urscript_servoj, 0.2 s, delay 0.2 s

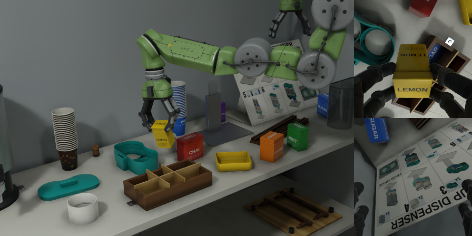R joints 7 46 54 13 62 -150 -7, 654 -265 323, 0 0 -100, 46 89 0, 126, tips 18 -74 147, 18 74 147, -18 74 147, -18 -74 147. L joints 35 12 72 16 47 -135 44, 474 494 166, -12 0 -99, -86 -50 10, 41, tips 19 27 146, 18 -29 146, -18 -28 146, -18 28 146. Torso joints 700. Base. Camera -715 1246 718, 77 -53 -35, -58 -82 -4
servoj([0.1197, 0.8084, 0.9477, 0.2297, 1.0826, -2.6211, -0.1266]) # right
rq_move(0) # right
set_thumb([0.018, -0.074, 0.147]) # right
set_index([0.018, 0.074, 0.147]) # right
set_middle([-0.018, 0.074, 0.147]) # right
set_ring([-0.018, -0.074, 0.147]) # right
servoj([0.6141, 0.2181, 1.2630, 0.2880, 0.8146, -2.3638, 0.7724]) # left
rq_move(173) # left
set_thumb([0.019, 0.027, 0.146]) # left
set_index([0.018, -0.029, 0.146]) # left
set_middle([-0.018, -0.028, 0.146]) # left
set_ring([-0.018, 0.028, 0.146]) # left
set_torso([0.700])
set_base([0.000, 0.000, 0.0000])

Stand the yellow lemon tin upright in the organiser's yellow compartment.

servoj([0.1195, 0.8099, 0.9466, 0.2290, 1.0823, -2.6211, -0.1266]) # right
servoj([0.7122, 0.1572, 1.3551, 0.2048, 0.7760, -2.4544, 1.3393]) # left
rq_move(203) # left
set_thumb([0.019, 0.002, 0.137]) # left
set_index([0.018, 0.007, 0.131]) # left
set_middle([-0.018, 0.006, 0.132]) # left
set_ring([-0.018, -0.006, 0.132]) # left
set_base([0.000, 0.000, 0.0001])
